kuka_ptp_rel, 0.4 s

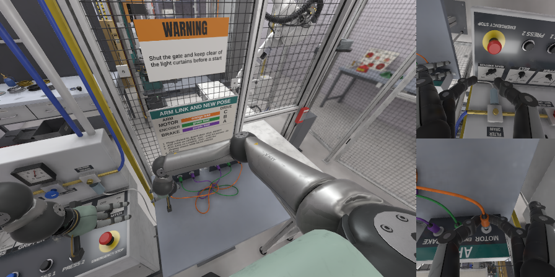R joints 70 10 -99 84 -66 -42 70, 562 10 934, 42 -1 -91, 1 100 0, 11, tips 0 -17 145, 23 84 143, 0 12 146, -23 84 143. L joints 103 58 -115 135 -69 -24 73, 451 253 1080, 34 0 -94, 0 100 0, 30, tips 0 25 145, 23 -101 131, 0 -23 147, -23 -99 132. Torso joints 905. Base. Head -22 42. Camera 133 -29 1639, 69 -28 -67, -38 -93 0

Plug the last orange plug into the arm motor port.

R: PTP_REL {A1 0.37, A2 -1.42, A3 -1.81, A4 -4.71, A5 3.46, A6 2.31, A7 -3.14}
R: GRIP(0.1)
R: SET_thumb({thumb_x 0.0, thumb_y 6.5, thumb_z -4.2})
R: SET_middle({middle_x 0.0, middle_y -9.4, middle_z -8.3})
L: PTP_REL {A1 -0.03, A2 0.16, A3 -0.04, A4 0.03, A5 0.08, A6 -0.07, A7 -0.15}
